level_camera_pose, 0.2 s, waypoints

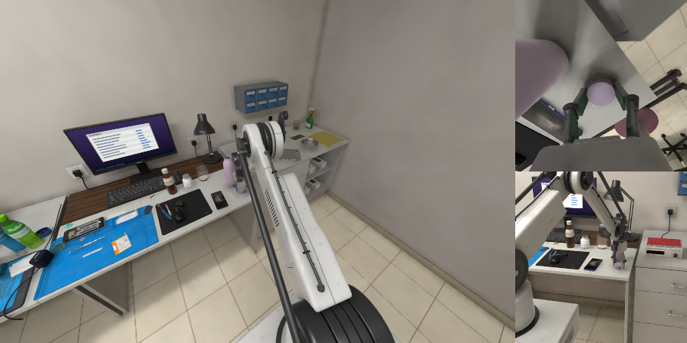R -107 782 825, 0 100 0, 100 0 0, 49. Camera 800, 0 61 80, 100 0 0
R473695456500600500600500500049

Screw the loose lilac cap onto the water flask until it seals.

R473687456500600500600500500040
